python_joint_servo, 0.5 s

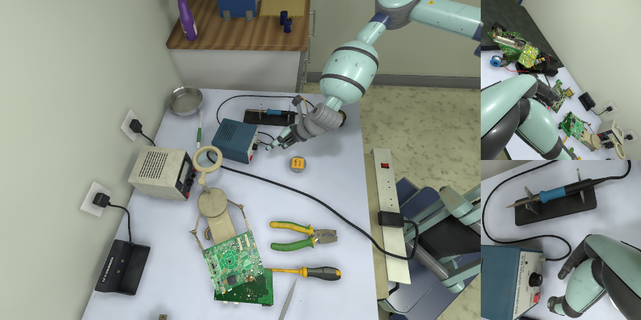R joints 50 90 -79 110 -137 60 35, 450 -598 70, 82 -25 -52, -57 -38 -72, 18, tips 15 24 124, 15 70 125, 6 44 75, -10 41 66. L joints 48 36 -27 120 64 -66 98, 544 55 363, 1 -96 -29, -96 -9 28, 96, tips 15 12 123, 21 -106 124, 4 -106 125, -13 -107 122. Torso joints 356. Camera 717 -281 734, -20 -44 -87, -81 58 -10
right.servo_j([0.880, 1.571, -1.376, 1.913, -2.392, 1.049, 0.610])
right.gripper.move(0.018)
right.move_thumb(0.015, 0.024, 0.124)
right.move_index(0.015, 0.070, 0.125)
right.move_middle(0.006, 0.044, 0.075)
right.move_ring(-0.010, 0.041, 0.066)
left.servo_j([0.833, 0.630, -0.480, 2.092, 1.123, -1.152, 1.709])
left.gripper.move(0.096)
left.move_thumb(0.015, 0.012, 0.123)
left.move_index(0.021, -0.106, 0.124)
left.move_middle(0.004, -0.106, 0.125)
left.move_ring(-0.013, -0.107, 0.122)
torso.move(0.356)

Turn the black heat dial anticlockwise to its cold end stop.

right.servo_j([0.869, 1.528, -1.377, 1.807, -2.380, 0.995, 0.564])
right.move_index(0.015, 0.069, 0.125)
